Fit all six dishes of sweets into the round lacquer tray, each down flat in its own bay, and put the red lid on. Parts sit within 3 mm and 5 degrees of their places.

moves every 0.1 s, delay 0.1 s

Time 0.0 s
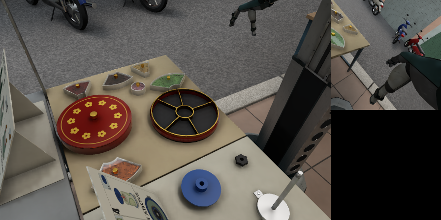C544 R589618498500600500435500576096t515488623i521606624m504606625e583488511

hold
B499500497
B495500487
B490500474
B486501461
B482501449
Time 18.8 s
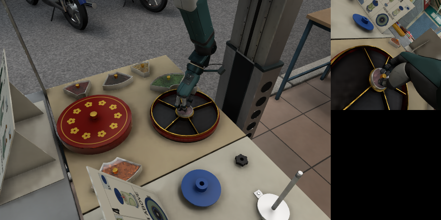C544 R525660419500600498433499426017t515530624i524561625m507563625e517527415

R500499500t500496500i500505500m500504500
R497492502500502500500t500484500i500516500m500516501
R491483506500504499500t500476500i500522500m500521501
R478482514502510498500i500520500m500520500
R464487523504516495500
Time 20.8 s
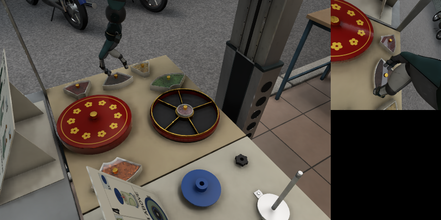C544 R451650468540591494409541507070t515504624i524589626m507589625e486507474

R486514510500503498500
R495512504
hold
hold
hold
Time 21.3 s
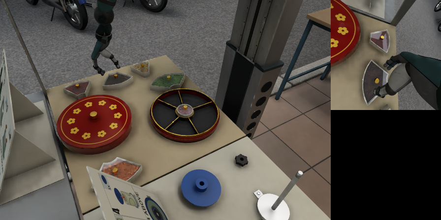C544 R444655473544589491411545512070t515504624i524589626m507589625e486516478

R500501500
R500503500
R501505500
R501506500
R501506500
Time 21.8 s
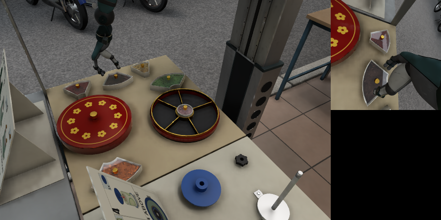C544 R444656473544590491411544512070t515504624i524589626m507589625e486517478

R500506500
R500506500
R500505500
R500505500
R500505500
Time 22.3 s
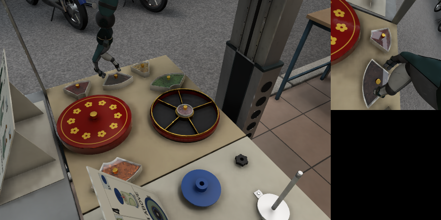C544 R444658473544590491411544512070t515504624i524589626m507589625e487520478

R500506500
R500505500
R500505500
R500505500
R500506500
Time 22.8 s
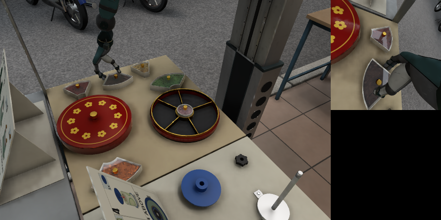C544 R444661473544590491411544512070t515504624i524589626m507589625e487523478

R500506500
R500505500
R501505500
R501505500t500507500i500496500m500495500
R500504500
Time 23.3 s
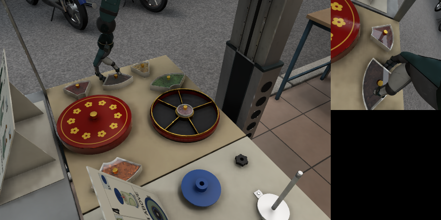C544 R444664473544590491411544512070t515504624i524589626m507589625e487526478

R499503500i500496500m500495500
Rt500505500i500496500m500495500
Rt500500501i500495500m500495500
Rm500501500
Rt500503500i500500499m500499500
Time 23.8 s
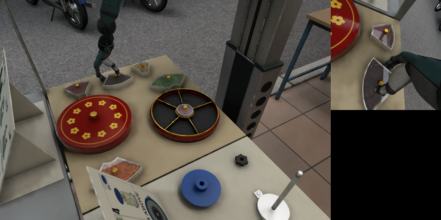C544 R444665473544590491411544512059t515509624i524584626m507583625e488527478

Rt501509500i499500500m500498500
Rt501510499i500499500m500496500
hold
Rt500507499i500497500
R500500499501497499500
R500500498501491499500
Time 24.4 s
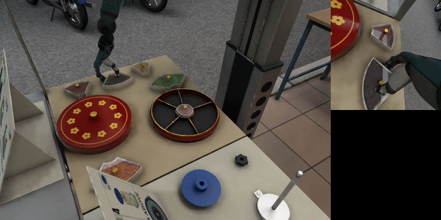C544 R444665473543590491411544512058t516511624i524584625m507583625e488527478

R500500496503484500500
R500500493504477500500
R501500492505472500500
R501501492505471501500
R502500493504475501500
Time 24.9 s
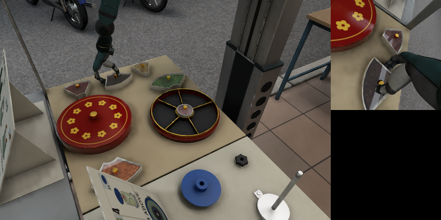C544 R444665472544590510412545486057t516511624i524584625m507583626e488527476

R502500495503482501500
R502500497502489500500t500504500i500499500m500498500
R501501498501495500500t500501500i500499500m500500499
Rt500498500i500502500m500502500
R500500500t500496500i500504500m500504500
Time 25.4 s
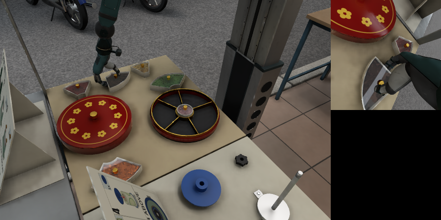C544 R444665470537589526418544464058t515510624i524584625m507583626e488527473

Rt500496500i500505500m500505500
Ri500503500m500504500
Ri500501500
hold
R500495500
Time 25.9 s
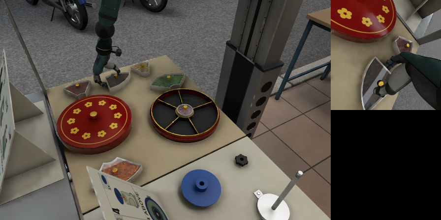C544 R444665470537589526418544464068t515506624i524588625m507588625e488527473

R500484500
R500475501499505500500
R500472504497516499500
R500476507495526499500
R500485509494533499500
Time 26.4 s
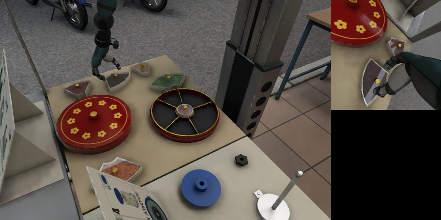C544 R444656471540590518414544474068t515506624i524588625m507589625e487518474

R500494510493536500500
R501499510493537500500
R501500510493537500500
R502500509494535500500
R501501508495529500500
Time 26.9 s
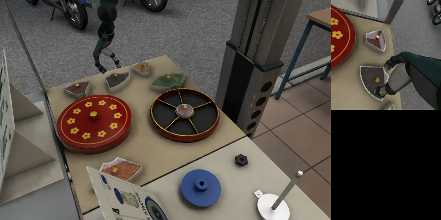C544 R445653474540590480414544526068t515506624i524588625m507589625e486513479

R501503506496521500500
R501504503498513500500
R501502501499506500500
R500501501
hold
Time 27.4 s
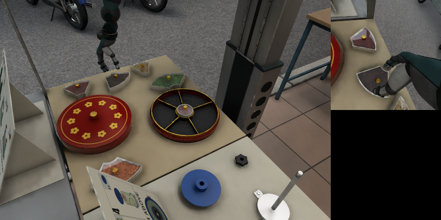C544 R445654475532588466424546546068t515506624i524588625m507589625e486514482

hold
hold
R500501500
R500503500
R501505500
R501506500
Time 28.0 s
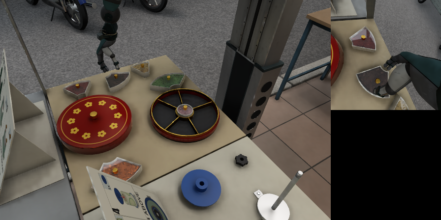C544 R445655475532588466424546546068t515506624i524588625m507589625e486514482

R500506500
R500506500
R500505500
R500506500
R500506500
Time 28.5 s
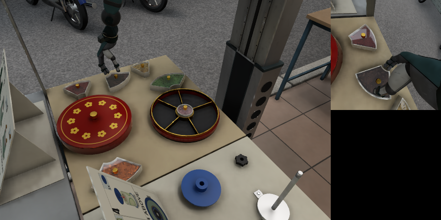C544 R445658475532588466424546546068t515506624i524588625m507589625e486517482

R500506500
R500505500500500500500
R500505500
R500505500
R500505500
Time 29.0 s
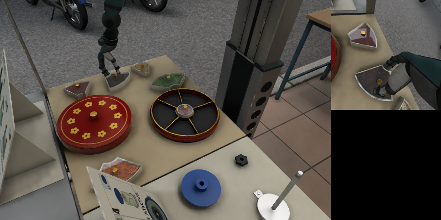C544 R445661475533588466424546546068t515506624i524588625m507589625e487520482

R500505500
R500506500
R500506500
R500506500
R500505500t500506500i500495500m500495500
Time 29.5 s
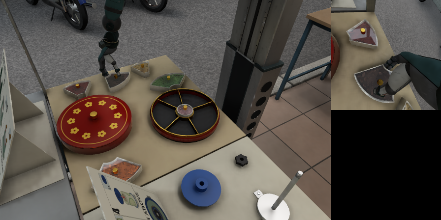C544 R445664475533588466424546546068t515506624i524588625m507589625e487523482

R500504500
R500503500i500495500m500495500
Rt499500500i500495500m500495500
Rt500503500i500499500m500499500
Rt500508500i500498500m500498499
Rt500510500
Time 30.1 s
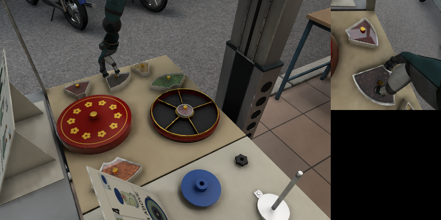C544 R445665475533588466424546546059t515509624i524583625m507584625e487525482

Ri500498500m499497500
Ri500497500
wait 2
R499501499501494499500
R498501497502487498500
R498500495503480498500
R498500493504474498500
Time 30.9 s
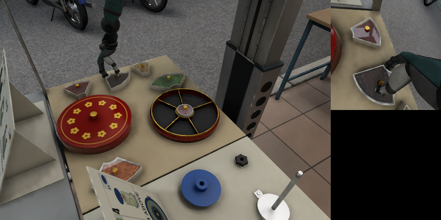C544 R445665475537588472420546538058t515510625i523583625m506583626e487526481

R498501492505470499500
R498501491505468499500
R499500491505467499500
R500501491505468500500
R502501492505470500500
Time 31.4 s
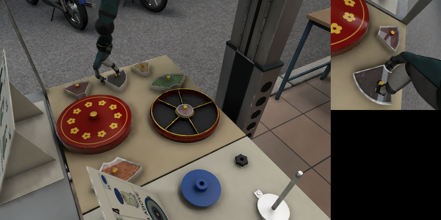C544 R444665472546589503411546495058t515510625i524584625m506583626e488528477

R503501492504473501500
R502501494503479500500
R502501496502486500500t501506500i500497500m500498500
R501501498501493500500t500502500i500499500m500499500
Rt500499500i500501500m500501500
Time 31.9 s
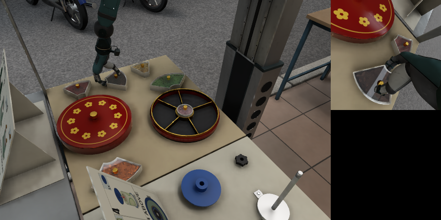C544 R444665470539589524418546466058t515510625i523584625m506583626e488528474

Rt500497500i500503500m500504500
Rt500497500i500503500
hold
R500498500
R501487500m500501500
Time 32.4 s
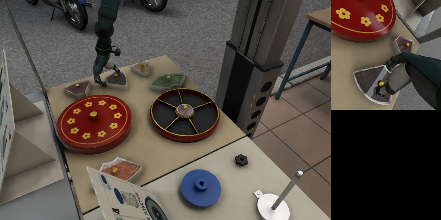C544 R444665470539589525418546465065t515507625i523587625m506587626e488528473

R501476501500501502500t500506500i500494500m500494500
R504473503498509510500t500512500i500499500m500488500
R509479505495517518500m500488500
R512491506492522524500t500511500m500487500
R513502507490522526500t500510500m500494500
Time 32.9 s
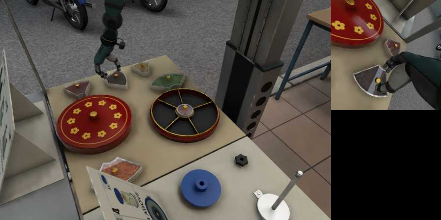C544 R446656471526595515407529477049t515517625i523586625m506576626e486514474

R511508506491518522500t500509500m500494500
R508507504493512515500t500499499i500498500m500498499
R504505502496506508500t501503499i500494500m500495499
R501503501t500502500i500489500m500497500
Rt500503500i500488500
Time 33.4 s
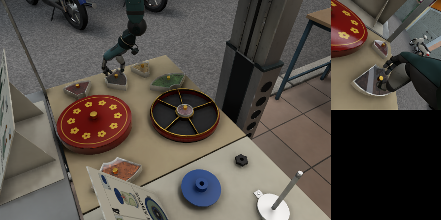C544 R449658472500600500400500497036t515524624i523583625m506568625e486517477

Rt500502500i500488500
Rt500500499i501500500
Rt500505499i500501500m500498499
Rt500499500i500499500m500500499
R500503501t500503500i500495500m500498499
